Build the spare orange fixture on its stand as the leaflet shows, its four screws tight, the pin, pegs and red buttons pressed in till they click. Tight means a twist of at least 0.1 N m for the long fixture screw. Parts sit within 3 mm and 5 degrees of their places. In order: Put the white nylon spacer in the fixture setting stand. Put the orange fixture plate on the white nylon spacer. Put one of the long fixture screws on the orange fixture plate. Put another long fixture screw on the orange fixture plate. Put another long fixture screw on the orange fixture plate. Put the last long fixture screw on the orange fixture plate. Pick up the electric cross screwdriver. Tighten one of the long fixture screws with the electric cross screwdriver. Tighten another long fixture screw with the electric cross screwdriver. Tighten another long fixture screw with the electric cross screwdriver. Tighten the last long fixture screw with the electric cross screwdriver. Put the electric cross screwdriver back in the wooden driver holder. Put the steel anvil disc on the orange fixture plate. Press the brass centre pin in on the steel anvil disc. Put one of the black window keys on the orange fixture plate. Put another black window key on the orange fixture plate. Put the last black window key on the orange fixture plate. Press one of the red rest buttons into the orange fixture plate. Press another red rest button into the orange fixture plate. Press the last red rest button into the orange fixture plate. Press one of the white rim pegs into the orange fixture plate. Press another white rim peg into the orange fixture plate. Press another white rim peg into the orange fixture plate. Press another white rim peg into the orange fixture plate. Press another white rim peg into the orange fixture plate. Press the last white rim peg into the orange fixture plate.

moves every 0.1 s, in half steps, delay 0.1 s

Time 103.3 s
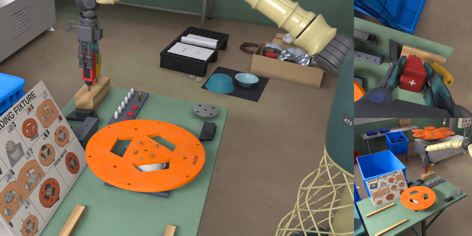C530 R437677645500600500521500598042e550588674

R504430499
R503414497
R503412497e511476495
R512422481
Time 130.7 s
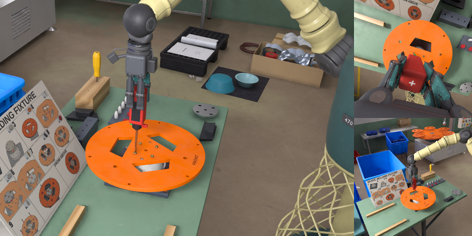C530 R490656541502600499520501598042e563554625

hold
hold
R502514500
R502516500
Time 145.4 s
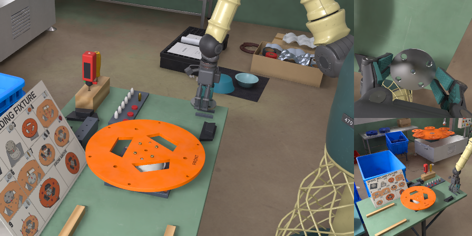C530 R546706639500600500522500598098e589540665

R450474405e477504462
R452476404e472508459
R452478404e472510457
R450478403e470510456
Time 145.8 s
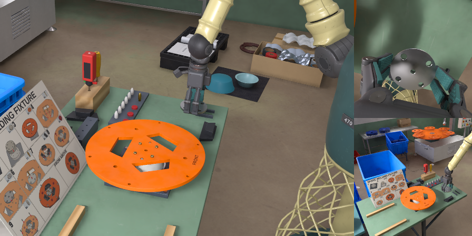C530 R535701618501600501522499598098e584540656

R450478403e472512455
R450478403e473512451
R452478404e471516451
R450478403e472516449
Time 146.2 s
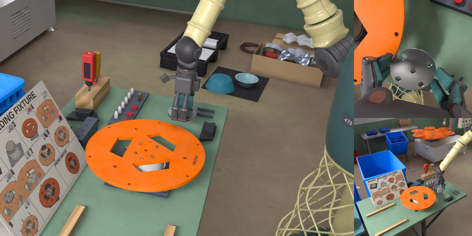C530 R524696597501600501522499598098e578542644

R450478403e472518447
R452478402e472520449
R452478404e474520446
R450480405e473524442
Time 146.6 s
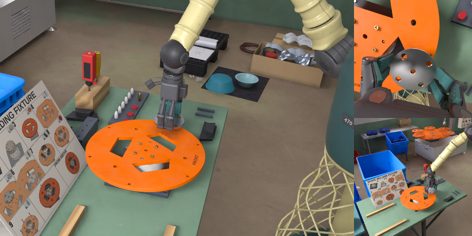C530 R513692575501600501522499598098e572546632

R450486405e472528441
R456498411e472532441
R460510423e471534443
R472524447e474532457
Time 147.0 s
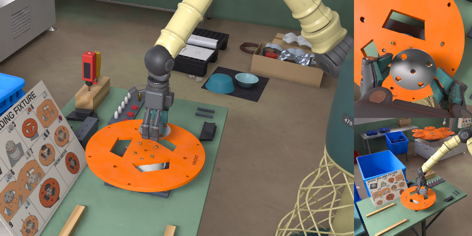C530 R502690554501600500522499598098e565552618

R485532469e479526470
R493528487e486520483
R498518498e492510492
R502510502e496506499
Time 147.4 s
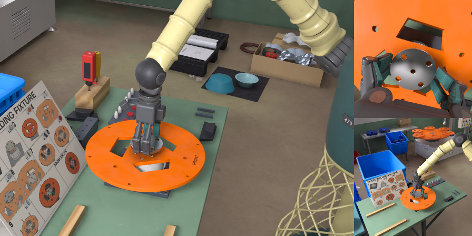C530 R498696546500600500522500598098e560558611

R502502502
hold
hold
hold
hold
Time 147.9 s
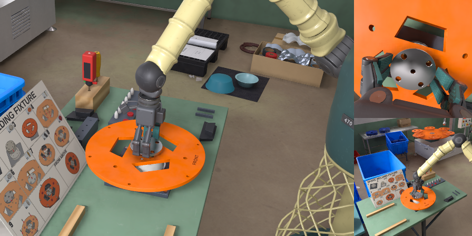C530 R498698546500600500522500598098e560559610

hold
R500498500
R500502500
R502504500
R502506500
R502506500
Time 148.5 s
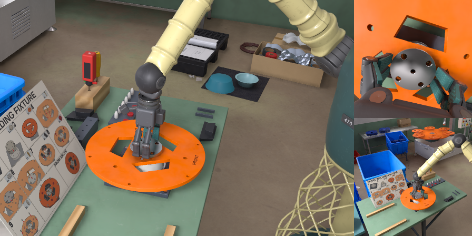C530 R498700546500600500522500598098e559560610

R500504500
R500504500500498502500
R500506500500494502500
R500508500
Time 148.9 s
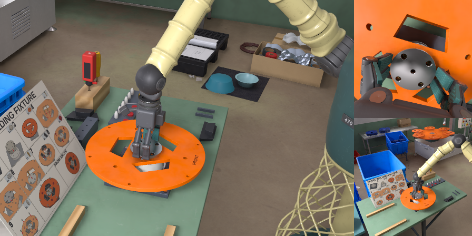C530 R498700546500600500521500598099e559560610

R500508500500500500500
R500506500502506498500
R500506500502510498500
hold
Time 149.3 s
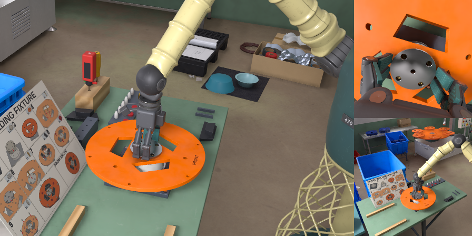C530 R498701546499600500521500598099e559560609

R502500500500498502500
R502500498500496502500
hold
R500500500500498500500
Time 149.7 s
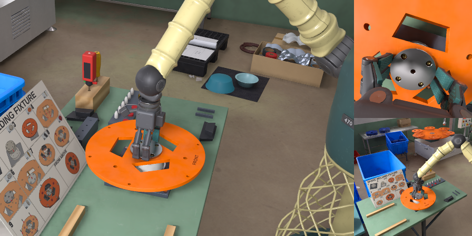C530 R498701546500600500522500598099e559560609

hold
hold
R500496500
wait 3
R502500500500500500512
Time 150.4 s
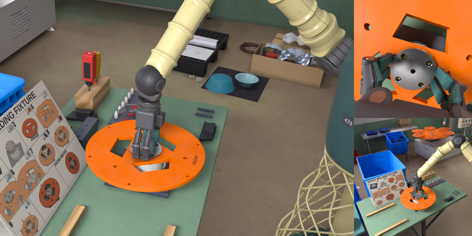C530 R498701546500600500521500598098e559560609

hold
hold
hold
R500494500
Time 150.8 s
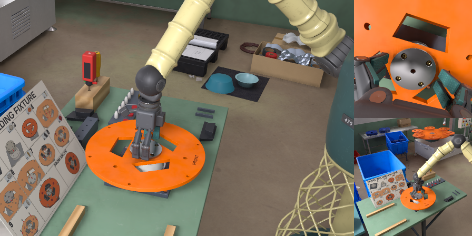C530 R498701546500600500521500598111e559560609

R502482500
R502470500
R502464500
R500468498
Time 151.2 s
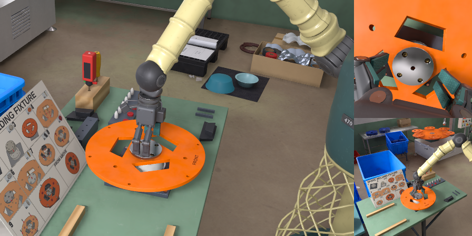C530 R498698546500600500521500598111e560559610

R500484500
R500496500
hold
hold
R501486504500500500460
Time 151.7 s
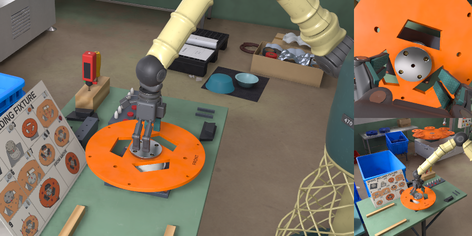C530 R498694546500600500521500598111e562557611

R499474515500500500460
R494472548500500500460e510484543
R490480584500500500460e507486568
R486494612500500500460e504490583
